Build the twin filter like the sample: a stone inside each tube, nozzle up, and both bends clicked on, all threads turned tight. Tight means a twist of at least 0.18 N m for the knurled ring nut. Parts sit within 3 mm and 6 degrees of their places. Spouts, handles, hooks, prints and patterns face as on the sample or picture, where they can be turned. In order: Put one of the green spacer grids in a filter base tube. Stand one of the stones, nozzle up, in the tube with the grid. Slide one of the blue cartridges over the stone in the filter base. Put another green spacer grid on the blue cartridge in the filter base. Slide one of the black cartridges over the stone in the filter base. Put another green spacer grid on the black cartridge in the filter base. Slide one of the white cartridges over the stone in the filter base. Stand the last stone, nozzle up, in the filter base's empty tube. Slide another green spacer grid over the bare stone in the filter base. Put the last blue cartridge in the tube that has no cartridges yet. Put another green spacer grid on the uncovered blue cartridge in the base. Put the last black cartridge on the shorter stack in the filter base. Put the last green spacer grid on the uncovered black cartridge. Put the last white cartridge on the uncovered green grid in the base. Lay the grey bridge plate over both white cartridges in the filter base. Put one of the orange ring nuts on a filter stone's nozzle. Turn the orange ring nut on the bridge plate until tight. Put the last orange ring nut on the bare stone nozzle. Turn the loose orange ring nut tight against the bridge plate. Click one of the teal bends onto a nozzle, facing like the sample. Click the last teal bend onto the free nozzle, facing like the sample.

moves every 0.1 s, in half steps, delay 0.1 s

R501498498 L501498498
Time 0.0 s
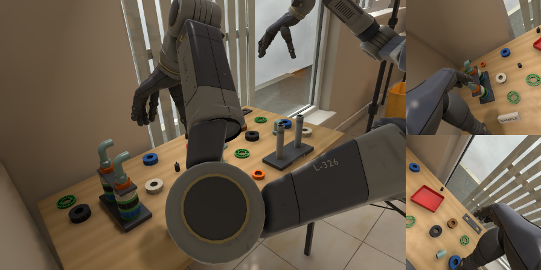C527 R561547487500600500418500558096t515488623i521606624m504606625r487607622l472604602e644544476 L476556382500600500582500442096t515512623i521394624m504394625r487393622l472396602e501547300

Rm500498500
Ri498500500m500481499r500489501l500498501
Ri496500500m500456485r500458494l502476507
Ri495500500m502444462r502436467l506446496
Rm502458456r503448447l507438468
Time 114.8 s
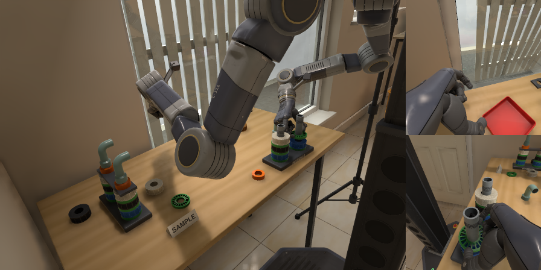C527 R577615458539580454424499435032t516515610i516578610m506545563r489543556l478542551e646557484 L466584465543581541569500428043t516493620i515414620m506457574r490460566l478461559e497564357

R501506498t500498503i500502504 L444444438500480500500
R500500500t499497506i500503506 L443450436500480500500
R496490505t499497507i500504508 L440460432500480500500e496484470
R491480509t500496506i500505506m500499505r500500503l501498503 L439470431501478498500e498484471
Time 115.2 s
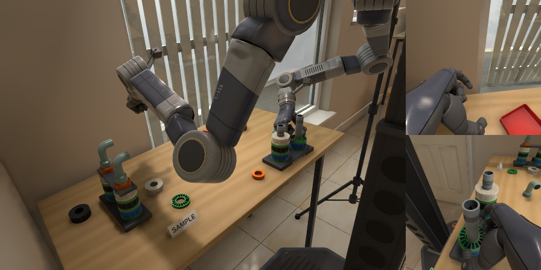C527 R577618458539580454424499435036t516512613i516581614m506545563r489543556l478542551e646557484 L453572451536581547580500440043t516493620i515414620m506457574r490460566l478461559e497562351

R481470518t500497503m500498507r500499504l501497504 L436482428501476498500e505490474
R469462530t500497501m500498507r501498507l500499503 L435492425500476500500
R452460540m500500506r500499504l501498503 L433496424499476502500
R438464547i499501500m500500504r500501503l501498503 L433500424500476500500
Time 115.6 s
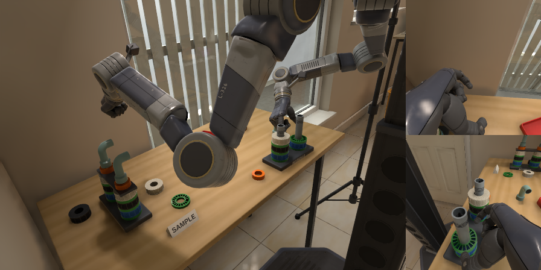C527 R572612463539580454424500435041t516508619i516586620m506543569r490541560l478540554e642556487 L438568435527580554589500455043t516493620i515414620m506457574r490460566l478461559e498559345

R425474552m500500503r500500502e423482551 L433500424500476500500e502492481
R415484554r500500502l500500502e411476553 L433500424500474500500e498488479
R412486555m500500501e402474544 L433498424500474500500e497488483
R414486552r500500502e400470534 L435498423500476500500e494488489
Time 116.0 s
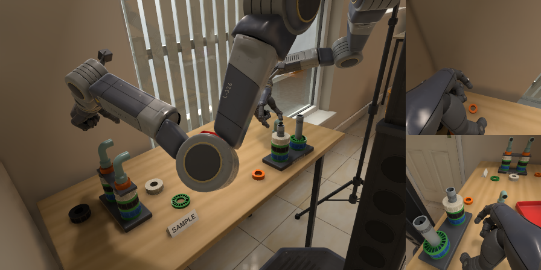C527 R558606473539580454424500435043t515507619i515587620m506543573r490541564l479538557e626552498 L424568420518580557595500470043t516493620i515414620m506457574r490460566l478461559e499558341

R423488547502500501500l500500501 L435498423499476502500e491486490
R434492541r500499501 L438502429499476502500e489486491
R454494530l500500501 L447514437500478500500e492492494
R472494518 L457530448500482500500e497500501
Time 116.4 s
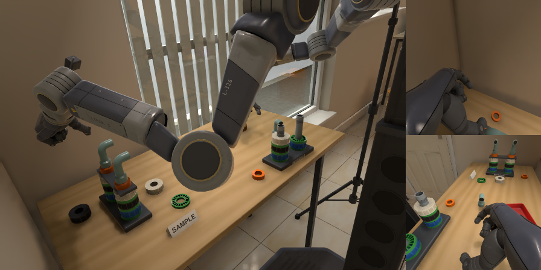C527 R537603485540580454425500434043t515507619i515587620m506543574r490541566l478538559e605546504 L406568402506580560600500491043t516493620i515414620m506457574r490460566l478461559e497555338

R490496509 L472552466500488500500e505510509
L483570479499492502500e511516514
L493586490e516522518
L501596498e516524523
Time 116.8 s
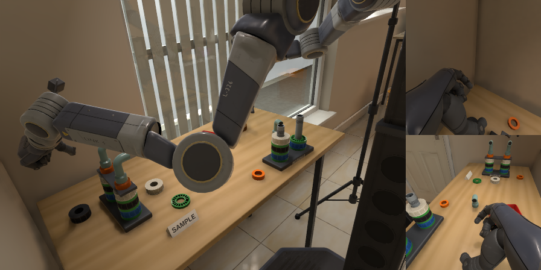C527 R533602487540580454424500434043t515507619i515587620m506543574r490540566l478539559e600544504 L398580393500580560600500501043t516493620i515414620m506457574r490460566l478461559e498557339

L504600502e514522524
L503596499e507518523
R503500499 L503586499e503512523
L503570499e498508519
